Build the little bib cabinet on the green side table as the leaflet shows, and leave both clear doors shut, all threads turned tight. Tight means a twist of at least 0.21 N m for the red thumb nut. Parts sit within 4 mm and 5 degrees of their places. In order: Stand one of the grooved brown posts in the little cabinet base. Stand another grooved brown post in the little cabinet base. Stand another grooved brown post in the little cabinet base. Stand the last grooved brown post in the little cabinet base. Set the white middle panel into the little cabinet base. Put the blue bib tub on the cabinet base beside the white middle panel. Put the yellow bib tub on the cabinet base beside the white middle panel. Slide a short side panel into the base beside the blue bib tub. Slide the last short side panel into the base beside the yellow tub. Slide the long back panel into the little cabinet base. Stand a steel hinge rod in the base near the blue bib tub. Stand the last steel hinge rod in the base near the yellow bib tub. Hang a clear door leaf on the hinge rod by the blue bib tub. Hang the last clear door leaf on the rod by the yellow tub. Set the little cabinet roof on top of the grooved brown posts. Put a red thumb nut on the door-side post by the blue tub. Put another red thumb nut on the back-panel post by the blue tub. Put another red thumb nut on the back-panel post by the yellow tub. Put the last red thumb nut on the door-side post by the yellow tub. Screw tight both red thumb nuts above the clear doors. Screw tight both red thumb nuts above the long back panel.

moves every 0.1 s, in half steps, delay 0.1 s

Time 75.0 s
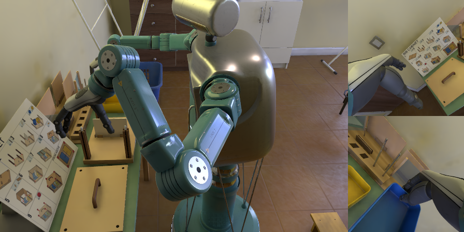C535 R397684606499600500402499482000t515541624i524554625m506553625e492635612 L448616399500600500600500506096t515512623i521394624m504394625e510616361

R501422496
R502428488
R505442466
R509458441500500498500
R513476415501502496500
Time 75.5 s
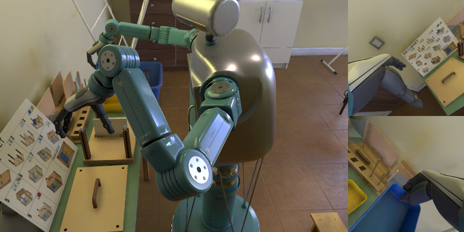C535 R398666601500600501402500482000t515541624i524554625m506553625e491630613 L448616399500600500600500506096t515512623i521394624m504394625e510616360

R516486399
R517490393499502496500
R517490391499502494500
R515490391
R517490391501500496500
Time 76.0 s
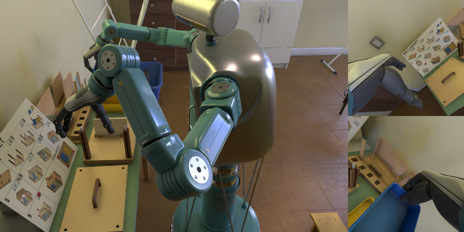C535 R402662577503600501401503484000t515541624i524554625m506553625e488631610 L448616399500600500600500506096t515512623i521394624m504394625e510616360

R517490391499502496500e461504466
R517490391499502496500
R517490391501502496500
R517490391501502496500t501519493m499492497
R517488391499502496500
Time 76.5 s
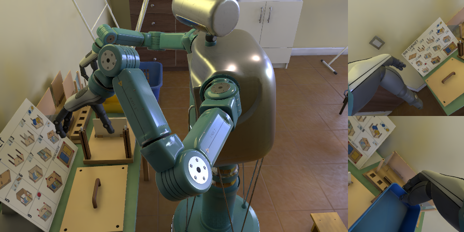C535 R407659545507600501401507486000t515541624i524554625m506553625e474634597 L448616399500600500600500506096t515512623i521394624m504394625e510616361

R517490393499500496500
R517490393501500496500
R517492391501502496500
R517490391499502496500e462488419
R517490393499502496500
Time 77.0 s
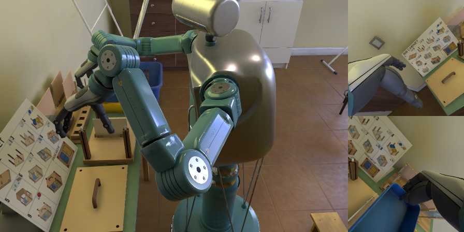C535 R411657520510600501401510487000t515540625i524554625m506553626e465634581 L448616399500600500600500506096t515512623i521394624m504394625e510616361

R516494399501502496500
R515504405
R511526431498500498500
R506550459
R505572483
